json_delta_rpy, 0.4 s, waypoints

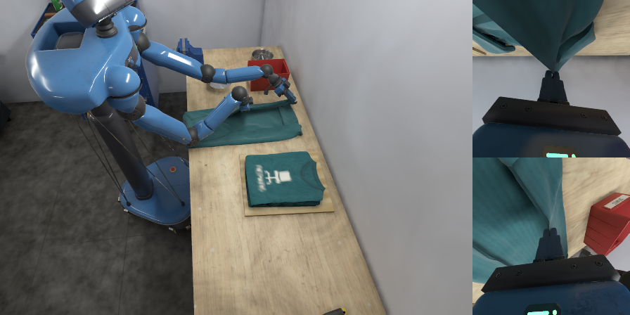R 603 41 961, 30 46 -83, 2 87 49, 2. L 870 60 971, 69 -36 -62, 46 89 0, 2. Base. Camera 349 -1022 1991, 11 57 -81, 99 -15 3

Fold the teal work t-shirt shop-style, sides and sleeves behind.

{"right": {"position": {"x": -3.5, "y": 0.6, "z": 17.5}, "grip": 0.00}, "left": {"position": {"x": -2.2, "y": 2.0, "z": 17.9}, "rotation": {"roll": 0.0, "pitch": -0.2, "yaw": -1.9}, "grip": 0.00}, "base": {"forward": 0.1, "left": 0.0, "turn_left": 0.0}}
